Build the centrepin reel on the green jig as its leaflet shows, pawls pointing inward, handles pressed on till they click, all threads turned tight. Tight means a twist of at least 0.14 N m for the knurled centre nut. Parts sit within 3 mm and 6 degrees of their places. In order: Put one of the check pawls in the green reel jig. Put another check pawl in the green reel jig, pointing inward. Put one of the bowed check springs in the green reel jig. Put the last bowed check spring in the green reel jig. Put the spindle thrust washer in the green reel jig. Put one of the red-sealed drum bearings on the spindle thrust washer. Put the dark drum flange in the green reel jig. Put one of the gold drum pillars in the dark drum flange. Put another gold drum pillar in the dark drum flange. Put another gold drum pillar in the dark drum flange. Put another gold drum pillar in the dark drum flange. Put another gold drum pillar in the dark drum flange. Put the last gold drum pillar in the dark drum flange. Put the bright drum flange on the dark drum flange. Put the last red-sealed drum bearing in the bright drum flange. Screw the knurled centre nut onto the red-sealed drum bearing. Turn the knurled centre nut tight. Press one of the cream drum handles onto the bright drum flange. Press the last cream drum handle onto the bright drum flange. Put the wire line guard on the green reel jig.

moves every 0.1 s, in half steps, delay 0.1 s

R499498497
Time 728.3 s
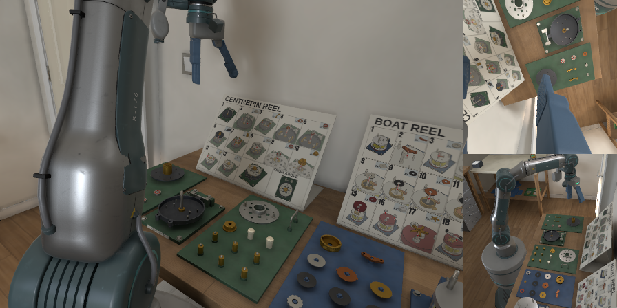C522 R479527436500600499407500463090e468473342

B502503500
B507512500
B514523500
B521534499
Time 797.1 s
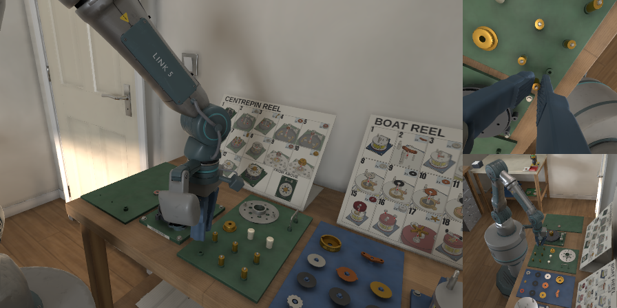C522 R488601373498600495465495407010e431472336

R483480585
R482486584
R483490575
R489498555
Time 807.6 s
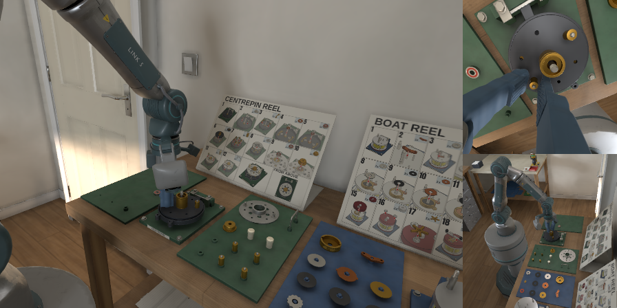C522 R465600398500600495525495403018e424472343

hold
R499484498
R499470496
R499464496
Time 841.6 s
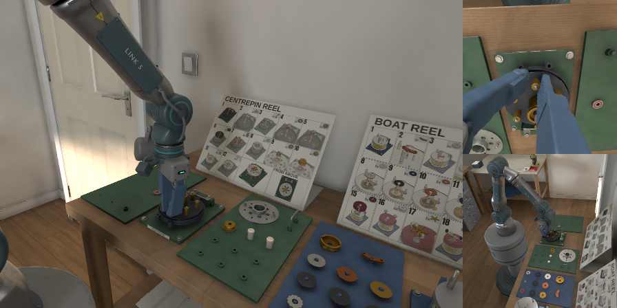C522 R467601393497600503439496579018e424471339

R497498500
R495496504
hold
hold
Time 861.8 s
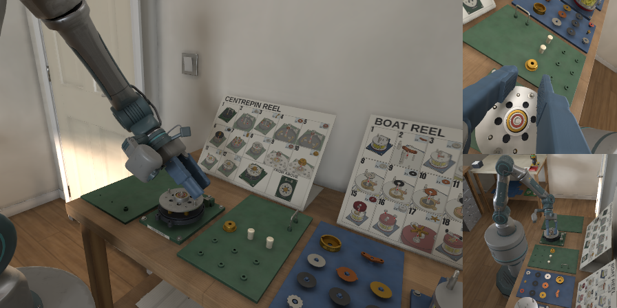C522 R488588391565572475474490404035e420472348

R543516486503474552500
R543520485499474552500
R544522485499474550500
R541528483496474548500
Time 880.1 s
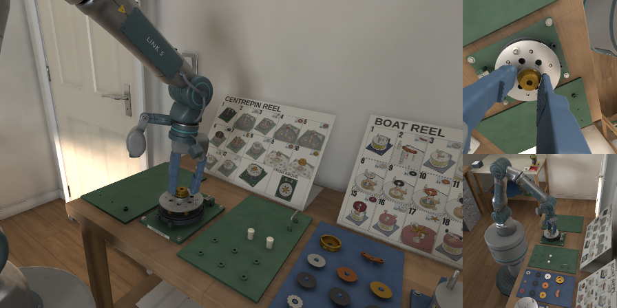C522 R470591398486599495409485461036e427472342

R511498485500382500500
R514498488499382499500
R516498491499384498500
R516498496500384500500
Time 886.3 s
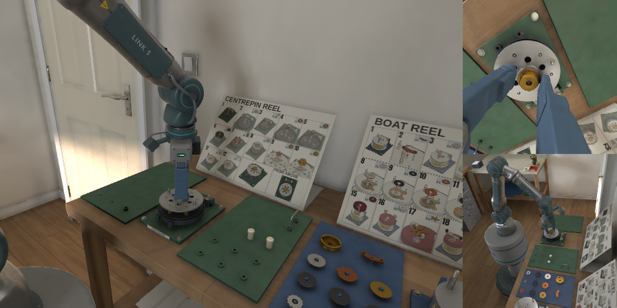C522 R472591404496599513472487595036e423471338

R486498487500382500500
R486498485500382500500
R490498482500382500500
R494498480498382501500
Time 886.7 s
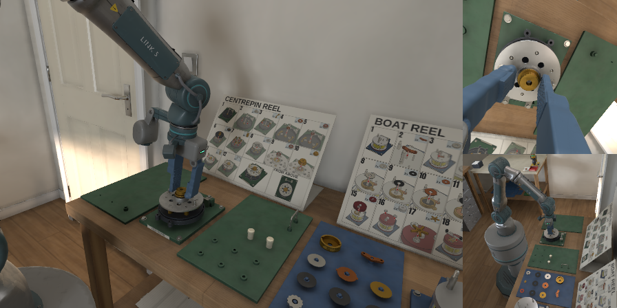C522 R470591402487599505409486538036e426471340

R498498480498382501500
R503498480500384500500
R507496481500384500500
R509496482500382500500
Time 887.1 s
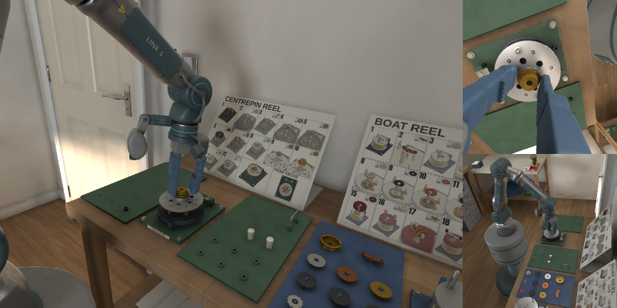C522 R470591398487599494413486454036e427472343

R512498486500382500500
R513498491499384499500
R515498494499384498500
R515498495500382500500
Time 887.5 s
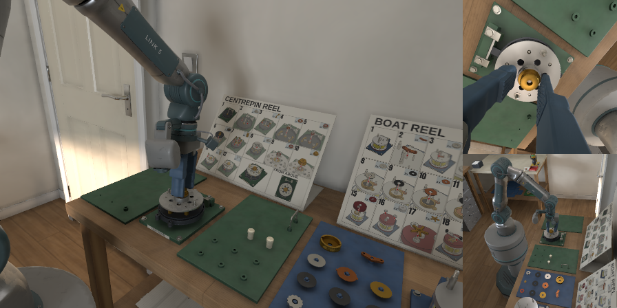C522 R473591396497599486481486403036e427472344

R516498499500382500500
R516496504500384498500
R512496507501402498500
R504498505500446500500
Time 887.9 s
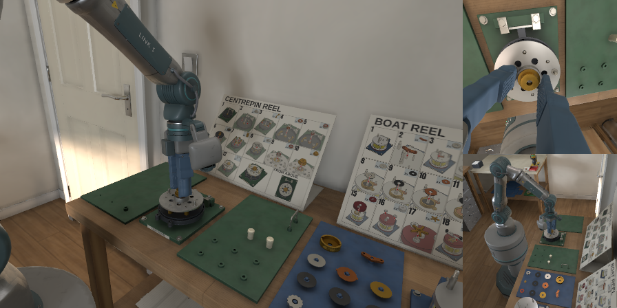C522 R476591397508599488562486423036e425472342

R497500503500484500488
R496498501
hold
hold
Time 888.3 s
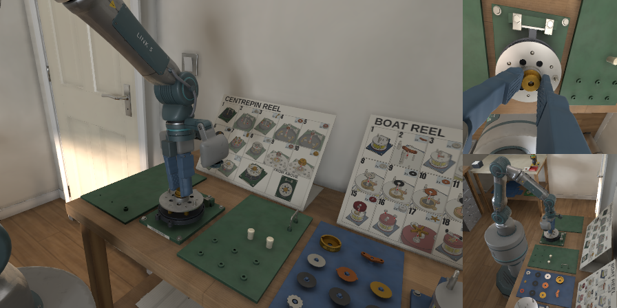C522 R477591398509599489573486433027e424471342

R496496496500520500500
R490498492500564500500
R486498492500602500500
R485498494500616500500
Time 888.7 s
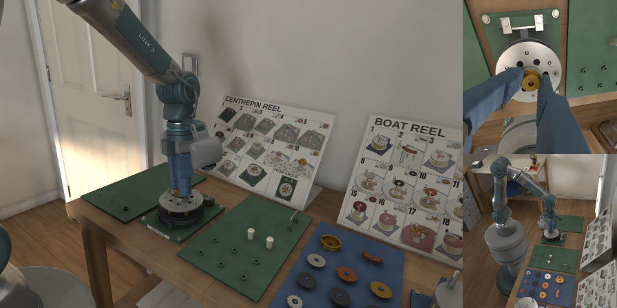C522 R476591397507599488557486419026e425472343

R484498497500620500500
R484498499500620500500
R484498502500618500500
R487498505500618500500
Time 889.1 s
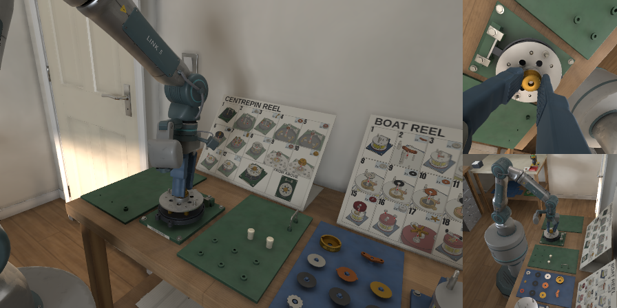C522 R472591397494599486463485408026e427473344

R488498508500618500500
R491498511500618500500
R493498512501618498500
R497498512501616498500
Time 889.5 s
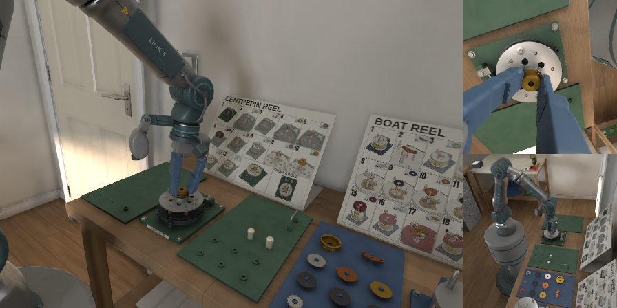C522 R470591399486599495405485471026e428473344

R500498512502616500500
R504498512502618500500
R507498511500618500500
R509498509500616500500
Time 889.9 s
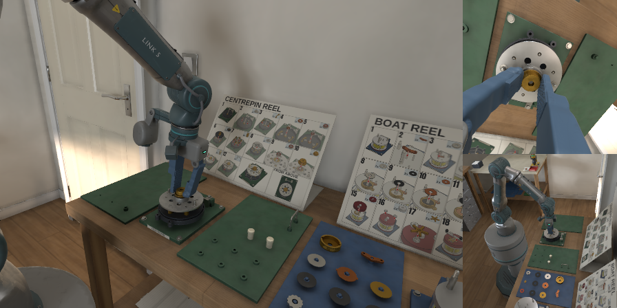C522 R470591402487599506412486545026e426472341

R512498506500616500500
R513498503501618498500
R513498500501616498500
R513496497502614500500
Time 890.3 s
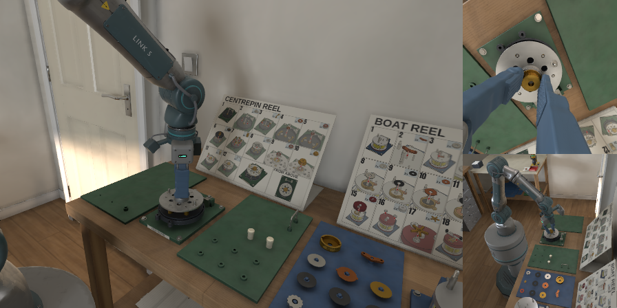C522 R473591404498599513490487599026e424471338

R512496494502612500500
R510498490500612498500
R508498488499612498500
R507498485500612500500
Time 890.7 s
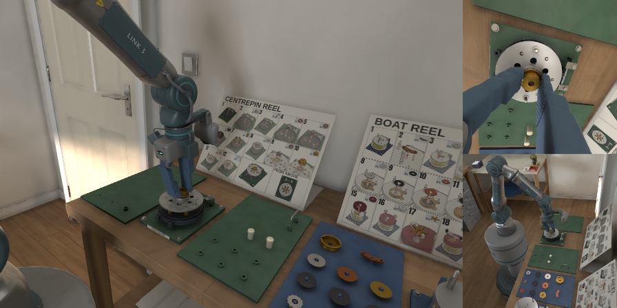C522 R476591403509599509567487573026e422470337

R503498484501614501500
R500498484501616498500
R499498485501608498500
R497498490500568500500
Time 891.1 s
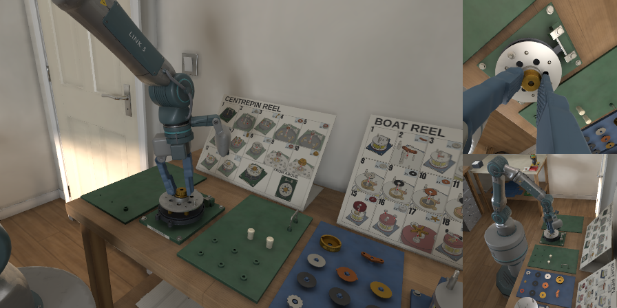C522 R477591400514599499599486497026e422471339

R497498494
R497498496500504500500
hold
hold
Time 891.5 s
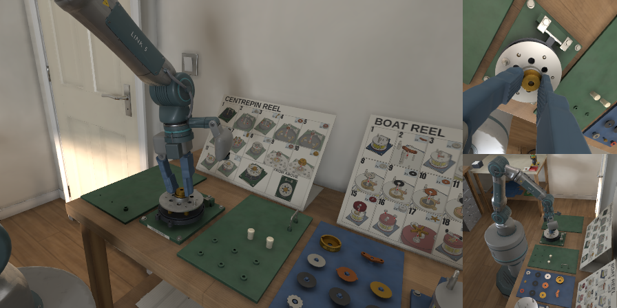C522 R477591399514599496596486477026e423471340

R498498498500500500510
hold
hold
hold
hold
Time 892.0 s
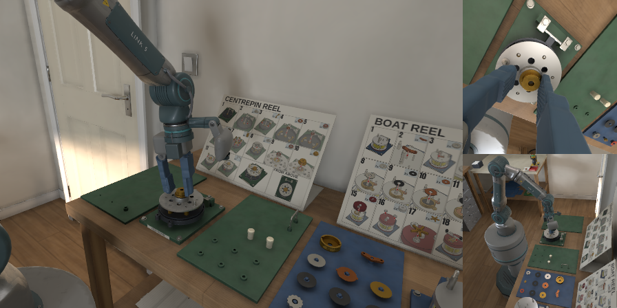C522 R477591399514599496596486477036e423471340

R502498498
R503496497500490502500
R503496503500450502500
R500496512500408500500
R497498514500388500500
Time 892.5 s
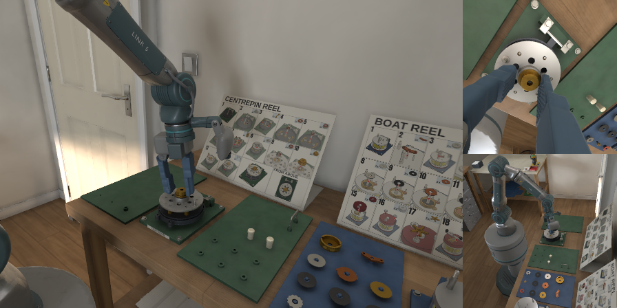C522 R478591400513599498599487493036e423471340

R494498513500386500500
R489498511502388501500
R486498507502388501500
R486498506501388499500
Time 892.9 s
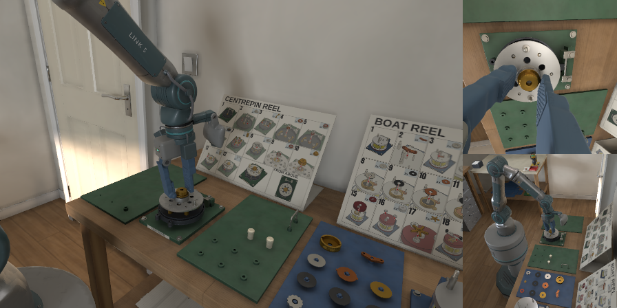C522 R477591403509599508571487569036e422470338

R483496504502388499500
R483496500501386502500
R483498497500384502500
R482498493500382500500
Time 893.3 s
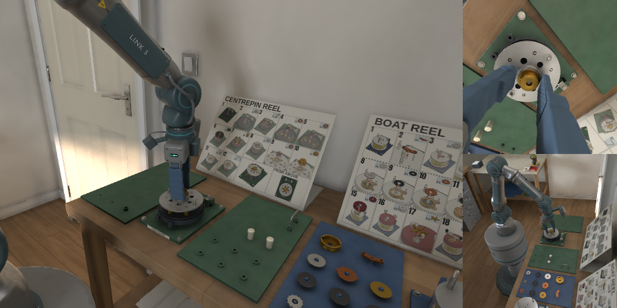C522 R473591404499599513496487599036e423470338

R482498489500382500500
R485498485500382500500
R490498484499382502500
R491498481498382501500
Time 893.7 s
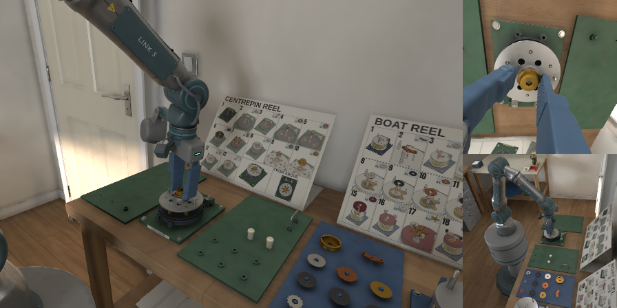C522 R470591403489599508421486559036e425471340

R496498480500382500500
R500498480500382500500
R505496480500384500500
R509498484500384500500
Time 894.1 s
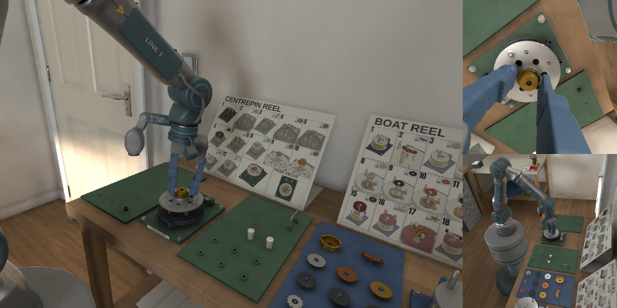C522 R469591399486599496404486476036e427472342

R510498485500382500500
R513498488498382499500
R514498489499384498500
R515498493500384500500
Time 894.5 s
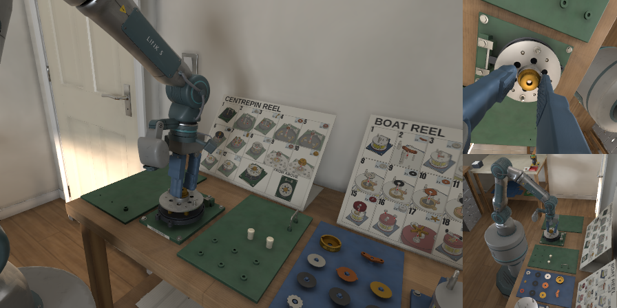C522 R472591396493599487458486410036e427472344

R516498499500382500500
R516496504500382500500
R515496506500384498500
R508498506501418498500
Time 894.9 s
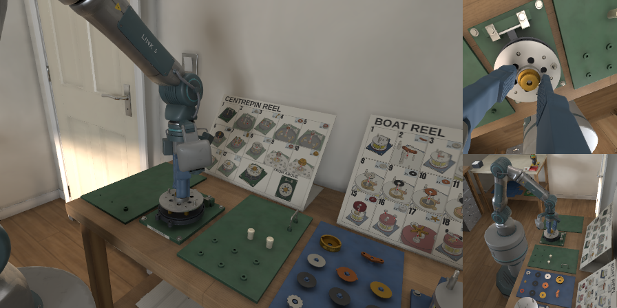C522 R475591396503599486533486407036e425472343

R499500504500466500485
R496500501
hold
hold
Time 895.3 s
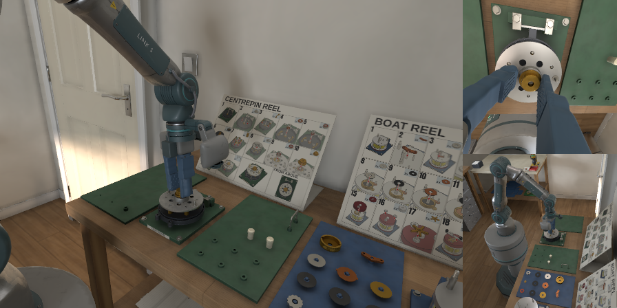C522 R477592398509599489573486433027e424472343

hold
R497498497501500499493
R497498497501500499504
hold
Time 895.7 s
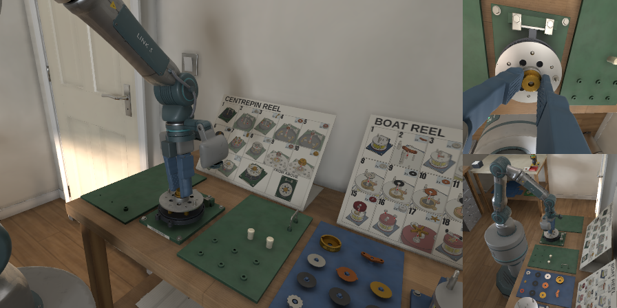C522 R476592398510599489572486433026e424471342

hold
hold
hold
R497498497500514500500
R496498496500530500500
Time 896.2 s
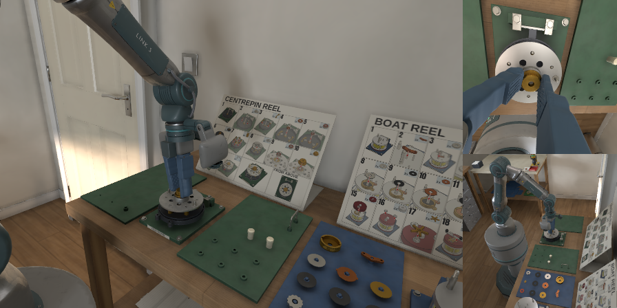C522 R476592398510599490572485432026e424471342

R494498494501542501500
R493498493501550501500
R492498494500554500500
R491498495500556500500
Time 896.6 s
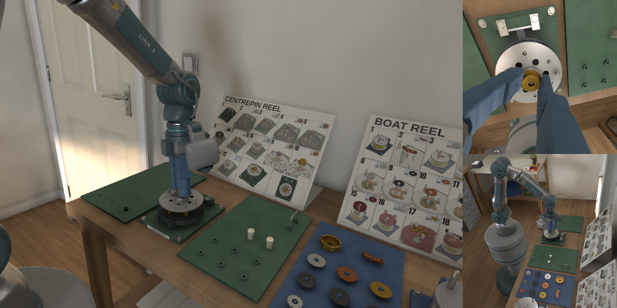C522 R475592397506599487545486412026e425472343

R491498496500556500500
R491498497500554500500
R490498498500554500500
R492498499500556500500
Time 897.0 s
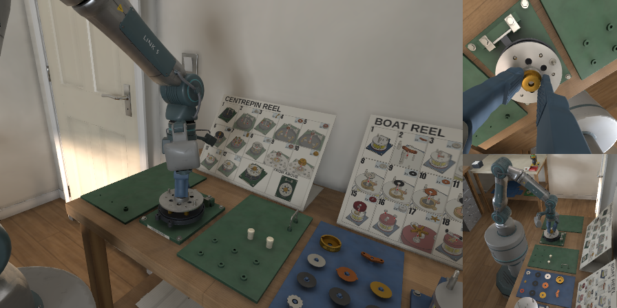C522 R474592396501599485506485401026e426472344

R492498500500556500500
R492498501500556500500
R492498502500554500500
R492498500500554500500
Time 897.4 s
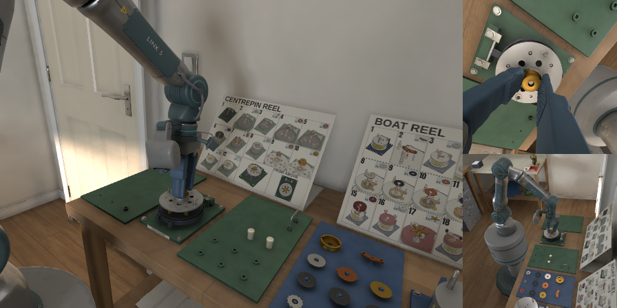C522 R473592397495599486469485406026e427473345

R492498501500554500500
R492498502501556502500
R494498502501556502500
R495498504500554500500
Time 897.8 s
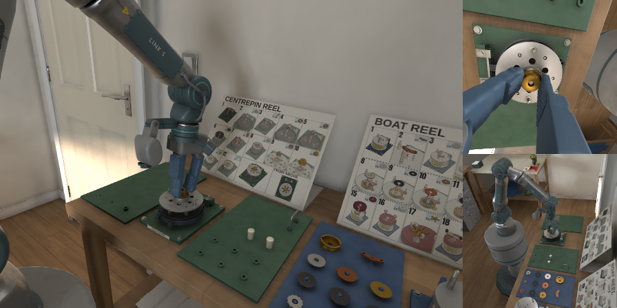C522 R471592397489599490430485431026e428473344

R496498504500554500500
R496498505500556500500
R497498505500556500500
R497498505500554500500
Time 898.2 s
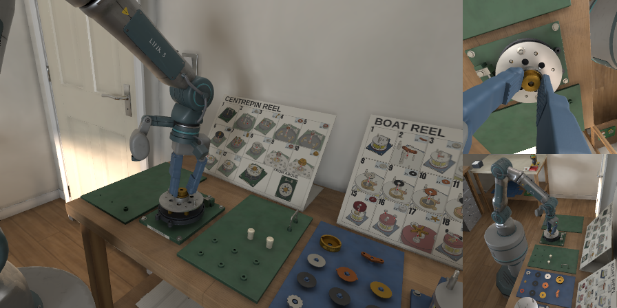C522 R470592399486599494408485465026e428473344

R499498497500496500500
hold
hold
hold
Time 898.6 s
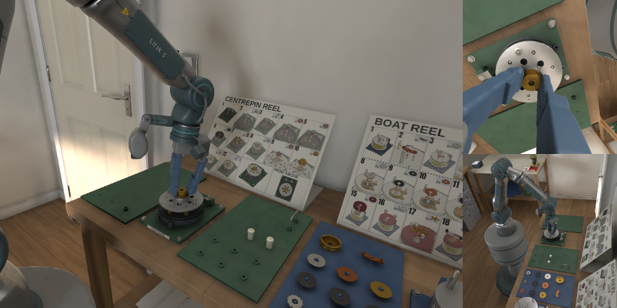C522 R470592399486599495406485468026e428473344

hold
R499498496501506498500
R499500496503514499500
R499500497502518501500
R499500497500520500500
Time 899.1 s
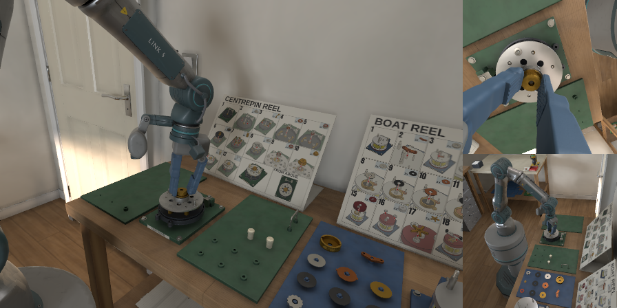C522 R470592399486599496405486472026e428472343

hold
hold
hold
R498498498500500500500
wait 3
